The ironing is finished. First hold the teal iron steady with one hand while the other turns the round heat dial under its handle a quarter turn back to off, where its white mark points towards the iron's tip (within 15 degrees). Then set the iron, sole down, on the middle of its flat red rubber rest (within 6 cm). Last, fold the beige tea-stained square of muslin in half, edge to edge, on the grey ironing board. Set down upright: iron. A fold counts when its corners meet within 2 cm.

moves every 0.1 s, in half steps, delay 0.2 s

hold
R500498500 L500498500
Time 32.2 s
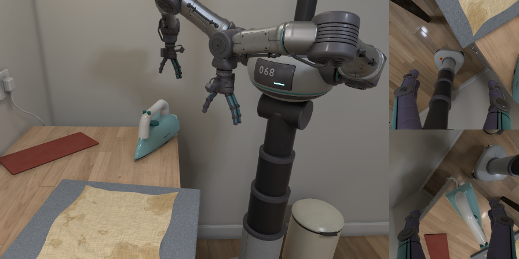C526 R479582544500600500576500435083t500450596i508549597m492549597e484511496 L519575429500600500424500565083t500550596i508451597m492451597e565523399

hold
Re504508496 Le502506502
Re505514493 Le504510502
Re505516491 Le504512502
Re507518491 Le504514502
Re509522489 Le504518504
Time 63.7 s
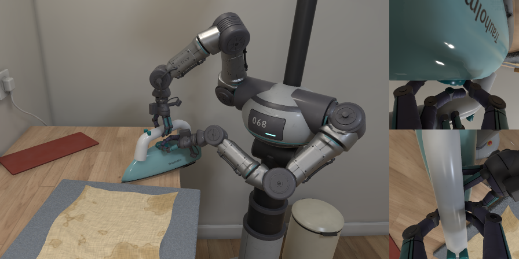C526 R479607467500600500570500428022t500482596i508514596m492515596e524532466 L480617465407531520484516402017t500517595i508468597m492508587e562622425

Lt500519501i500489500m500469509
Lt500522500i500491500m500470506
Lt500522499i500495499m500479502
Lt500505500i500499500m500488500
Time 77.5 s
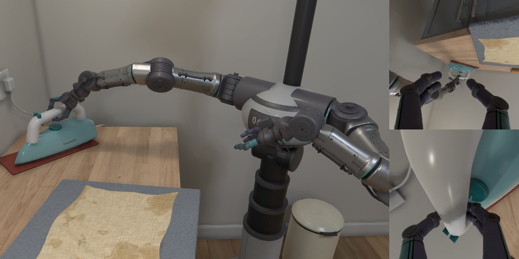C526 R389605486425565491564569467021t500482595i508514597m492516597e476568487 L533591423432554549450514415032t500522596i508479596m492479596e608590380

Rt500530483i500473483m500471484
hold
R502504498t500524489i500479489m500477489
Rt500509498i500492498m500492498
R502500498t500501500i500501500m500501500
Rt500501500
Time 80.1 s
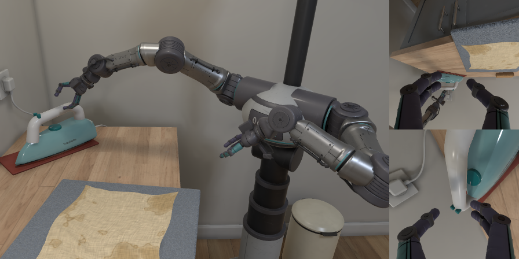C526 R401588485426567490565567464041t500474596i508526597m492527597e487548482 L519600421434572520466495406032t500522596i508479596m492479596e590585381

R526498455482518478500t500509498i500493499m500492499 L447532495471480487500
R526502453480520476500t500521493i500483496m500483496 L447532495471480487500
R526504453480520476500t500499500i500500501m500499500 L447532497471482487500
R523504452480520478500t500493502i500505501 L447532497471482487500
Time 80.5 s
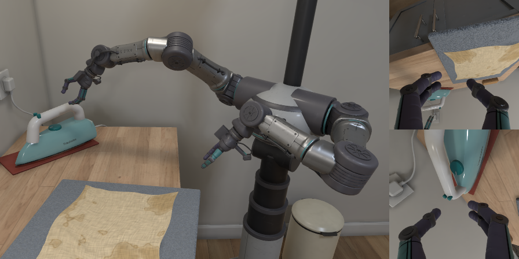C526 R408587476436577490568550446020t500485594i508517596m492517596e490548474 L507607420441581493479477405032t500522596i508479596m492479596e574582387

R523508452478520478500 L447532495471480487500
R525512451478518476500 L447534495470480485500
R526522453480518476500i500501500 L447534497470480485500
R524532453480520476500 L449532497473482487500
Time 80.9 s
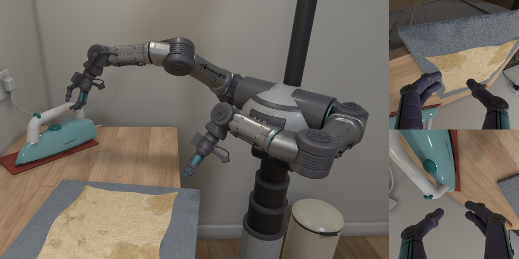C526 R413588467447584486566531432030t500479596i508521597m492520597e491551470 L497614418451582470488459409032t500522596i508479596m492479596e560580398

R523538452480520476500 L457528496477486490500
R525542451480520476500e497514492 L469520495481488492500
R526544453480520476500 L484510498
R524544453480520478500
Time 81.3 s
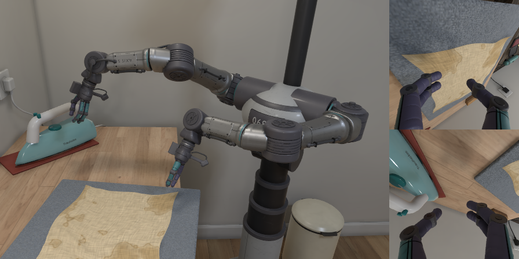C526 R418596456461590480559508419031t500479596i508521597m492521597e490555467 L487620417464578449494443418032t500522596i508479596m492479596e550582413

R525544451480518478500
R526542453478518476500
R526538453478520476500
R526534453480520476500
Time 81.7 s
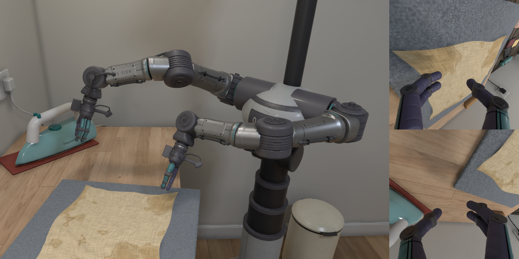C526 R424606445473592471545485412031t500479596i508521597m492521597e490559465 L486621417466577446495441419032t500522596i508479596m492479596e549582414

R526530453480520478500
R524526453480520478500
R524524453480518476500
R526524453480518476500
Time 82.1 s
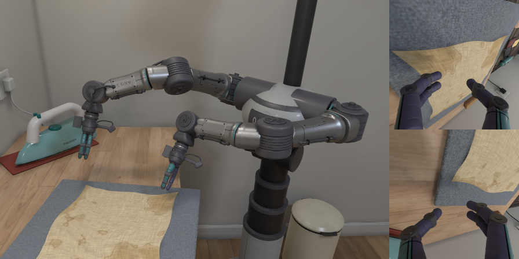C526 R429614435484590459527464410031t500479596i508521597m492521597e489563463 L486621417466577447495442419032t500522596i508479596m492479596e549582414

R526524453480520478500
R524524455480520478500
R519520464484516481500
R515514472489510487500
